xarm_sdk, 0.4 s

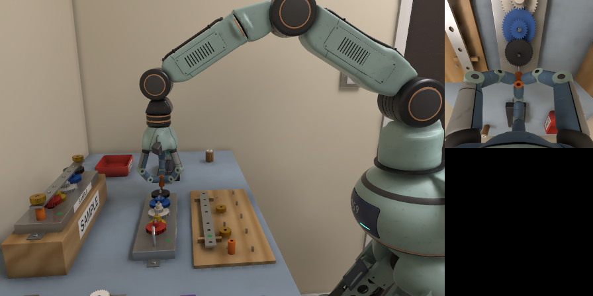R 604 -17 910, 0 0 -100, 89 -46 0, 10, tips 0 -14 132, 11 6 132, -11 6 132. Base. Camera 507 792 1236, -7 -96 -28, -100 7 1
arm.set_servo_cartesian([604.3, -16.7, 910.5, 179.8, -0.1, 62.5])
arm.set_gripper_position(59)
arm.move_thumb(0.0, -13.8, 131.7)
arm.move_index(11.2, 6.0, 131.7)
arm.move_middle(-10.8, 5.8, 132.0)
base.move(0.0, 0.0, 0.0)

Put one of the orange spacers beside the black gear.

arm.set_servo_cartesian([604.3, -16.7, 899.9, 179.8, -0.1, 62.5])
arm.set_gripper_position(0)
arm.move_thumb(0.0, -9.9, 129.6)
arm.move_index(5.3, 2.7, 127.8)
arm.move_middle(-4.5, 2.4, 127.9)
